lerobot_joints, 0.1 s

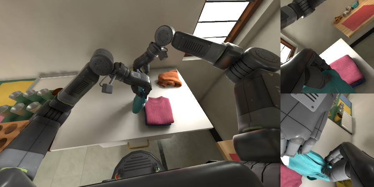R joints 98 37 -85 92 108 -69 -27, 480 -78 1037, -1 -9 -100, 16 98 -9, 2, tips 15 37 125, 22 55 126, 3 54 126, -12 49 122, -27 49 109. L joints 65 18 -50 112 84 -79 -12, 353 -68 1037, -2 -19 -98, 6 98 -19, 0, tips 12 -37 124, 22 -51 126, 1 -52 127, -13 -48 122, -28 -49 109. Torso joints 293. Base. Head -8 48. Camera 91 -12 1378, 63 -9 -77, -14 -99 1
{"right_j1.pos": 97.9, "right_j2.pos": 36.6, "right_j3.pos": -85.5, "right_j4.pos": 92.2, "right_j5.pos": 108.5, "right_j6.pos": -68.8, "right_j7.pos": -26.7, "right_grip.pos": 2, "right_thumb_x.pos": 15.5, "right_thumb_y.pos": 37.1, "right_thumb_z.pos": 124.9, "right_index_x.pos": 21.6, "right_index_y.pos": 54.9, "right_index_z.pos": 126.4, "right_middle_x.pos": 2.8, "right_middle_y.pos": 53.9, "right_middle_z.pos": 125.8, "right_ring_x.pos": -12.5, "right_ring_y.pos": 48.5, "right_ring_z.pos": 122.3, "right_little_x.pos": -27.2, "right_little_y.pos": 49.0, "right_little_z.pos": 109.4, "left_j1.pos": 64.6, "left_j2.pos": 17.9, "left_j3.pos": -50.0, "left_j4.pos": 111.6, "left_j5.pos": 84.3, "left_j6.pos": -79.4, "left_j7.pos": -12.5, "left_grip.pos": 0, "left_thumb_x.pos": 12.5, "left_thumb_y.pos": -37.3, "left_thumb_z.pos": 123.9, "left_index_x.pos": 21.5, "left_index_y.pos": -51.4, "left_index_z.pos": 126.0, "left_middle_x.pos": 1.3, "left_middle_y.pos": -51.8, "left_middle_z.pos": 126.8, "left_ring_x.pos": -12.9, "left_ring_y.pos": -47.9, "left_ring_z.pos": 121.7, "left_little_x.pos": -27.9, "left_little_y.pos": -49.1, "left_little_z.pos": 109.1, "t1.pos": 292.6, "forward.pos": 0.0, "left.pos": 0.0, "turn_left.pos": 0.0, "pan.pos": -8.0, "tilt.pos": 48.0}

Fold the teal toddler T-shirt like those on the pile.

{"right_j1.pos": 98.1, "right_j2.pos": 42.7, "right_j3.pos": -85.2, "right_j4.pos": 96.0, "right_j5.pos": 109.5, "right_j6.pos": -70.3, "right_j7.pos": -28.5, "right_grip.pos": 0, "right_thumb_x.pos": 21.7, "right_thumb_y.pos": 81.7, "right_thumb_z.pos": 98.4, "right_index_x.pos": 18.7, "right_index_y.pos": 29.3, "right_index_z.pos": 113.5, "right_middle_x.pos": 4.9, "right_middle_y.pos": 40.7, "right_middle_z.pos": 118.7, "right_ring_x.pos": -12.2, "right_ring_y.pos": 47.6, "right_ring_z.pos": 122.0, "right_little_x.pos": -28.0, "right_little_y.pos": 49.6, "right_little_z.pos": 109.4, "left_j1.pos": 65.5, "left_j2.pos": 13.0, "left_j3.pos": -52.6, "left_j4.pos": 110.7, "left_j5.pos": 80.6, "left_j6.pos": -77.7, "left_j7.pos": -9.3, "left_grip.pos": 0, "left_thumb_x.pos": 21.0, "left_thumb_y.pos": -80.9, "left_thumb_z.pos": 98.4, "left_index_x.pos": 18.3, "left_index_y.pos": -24.1, "left_index_z.pos": 111.9, "left_middle_x.pos": 5.5, "left_middle_y.pos": -36.9, "left_middle_z.pos": 118.3, "left_ring_x.pos": -12.6, "left_ring_y.pos": -47.0, "left_ring_z.pos": 121.3, "left_little_x.pos": -27.9, "left_little_y.pos": -49.1, "left_little_z.pos": 109.1, "t1.pos": 291.3, "forward.pos": -0.1, "left.pos": 0.0, "turn_left.pos": 0.0, "pan.pos": -8.1, "tilt.pos": 48.0}
